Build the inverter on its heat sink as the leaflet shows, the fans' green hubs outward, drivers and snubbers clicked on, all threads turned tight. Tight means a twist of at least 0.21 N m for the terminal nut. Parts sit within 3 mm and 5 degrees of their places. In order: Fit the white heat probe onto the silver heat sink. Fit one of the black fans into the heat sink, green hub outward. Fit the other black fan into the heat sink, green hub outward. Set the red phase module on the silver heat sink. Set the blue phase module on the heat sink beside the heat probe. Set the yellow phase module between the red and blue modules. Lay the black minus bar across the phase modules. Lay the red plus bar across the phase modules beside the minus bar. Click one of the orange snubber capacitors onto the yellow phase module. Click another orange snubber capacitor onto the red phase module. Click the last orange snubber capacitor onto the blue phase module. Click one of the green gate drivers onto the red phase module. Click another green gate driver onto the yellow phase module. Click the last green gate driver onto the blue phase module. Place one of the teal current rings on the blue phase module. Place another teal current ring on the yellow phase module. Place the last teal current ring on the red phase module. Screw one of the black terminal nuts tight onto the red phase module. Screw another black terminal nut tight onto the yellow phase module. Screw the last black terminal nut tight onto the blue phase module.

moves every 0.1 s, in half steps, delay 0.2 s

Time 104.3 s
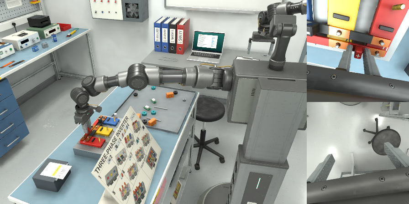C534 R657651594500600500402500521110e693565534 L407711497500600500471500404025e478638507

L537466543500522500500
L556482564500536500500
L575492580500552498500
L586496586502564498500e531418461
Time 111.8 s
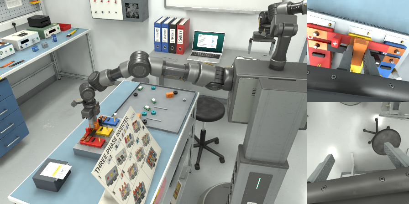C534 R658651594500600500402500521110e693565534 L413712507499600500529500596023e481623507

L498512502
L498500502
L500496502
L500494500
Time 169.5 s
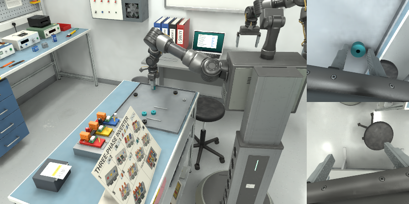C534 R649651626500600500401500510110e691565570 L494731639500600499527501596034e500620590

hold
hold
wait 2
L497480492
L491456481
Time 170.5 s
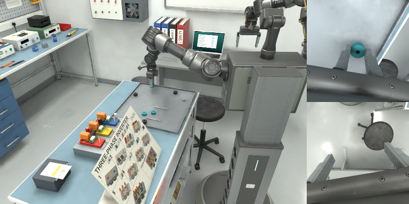C534 R649651626500600499401500510110e691565570 L491723633500600499527501596031e497616584

L446466381e480456396
L444466379e491452398
L443466375
L441468375
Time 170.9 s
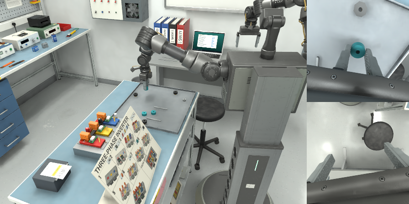C534 R648651626500600500401500510110e691565570 L481715610500600500527500596031e489609562

L439472374
L439476374498502500500
L441480375
L441482375
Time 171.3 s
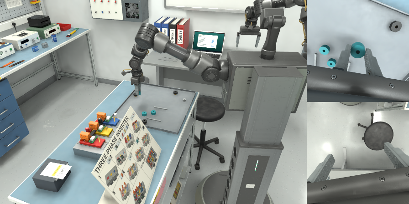C534 R649651625500600500401500510110e691565570 L467709581500600500528500596031e491598538

L441482375
L441484375
L441486373
L441488375
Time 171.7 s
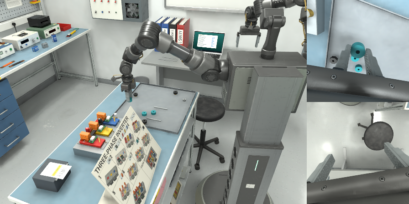C534 R649651626500600500401500510110e691565570 L457706559500600499528501596031e494595528

L442492381500502500500
L447496389
L458504409
L470508434498500502500
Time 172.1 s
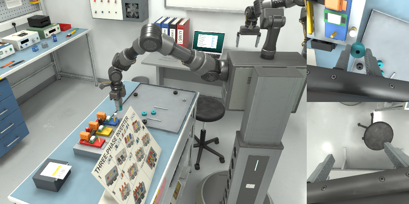C534 R649651625500600500401500510110e691565570 L445704534500600500529500596031e496595519

L485506466
L494502489
hold
hold
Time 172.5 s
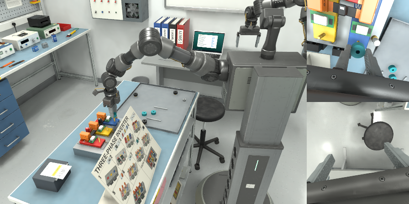C534 R649651625500600500401500510110e691565570 L439705522500600499529501596031e495598514

hold
L500510500
L500520500
L500532500
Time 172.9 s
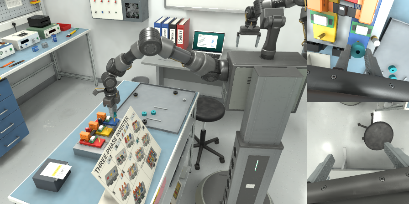C534 R649651625500600500401500510110e691565570 L439705522499600499529501596031e494598515

L500536500
L500534500
L500530500
L502518500
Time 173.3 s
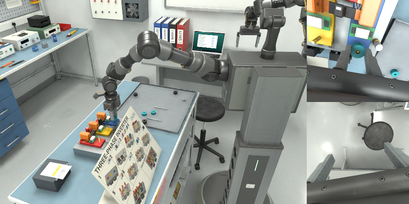C534 R649651626500600500401500510110e691565570 L439712522500600499529501596031e492602514

hold
hold
hold
L500502502500500500512
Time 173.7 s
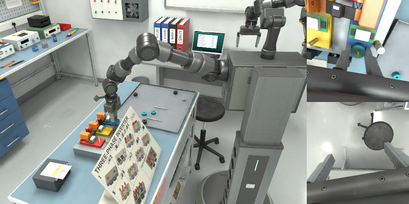C534 R649651625500600500401500510110e691565570 L439715522499600499529501596031e491604514

L500500502
hold
hold
hold
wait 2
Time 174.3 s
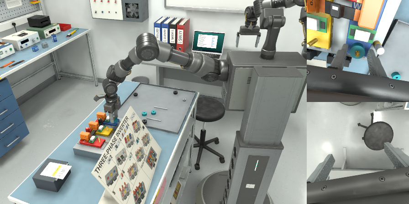C534 R649651626500600500401500510110e691565570 L439715522499600499529501596043e491604514

hold
L502476502
L509452505
L529446518
L556460534500500500503
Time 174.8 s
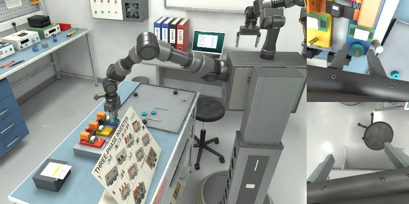C534 R648651625500600500401500510110e691565570 L439712523499600499529501596043e492603514

L583486554
L599512568500498498500
L608528575
L610534577
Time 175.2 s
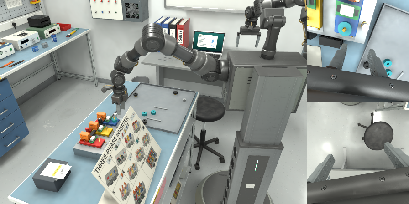C534 R649651625500600500401500510110e691565570 L455706533499600499529501596046e498592514

L612536574502498500500
L612540574
L606544571
L599546566500498498500
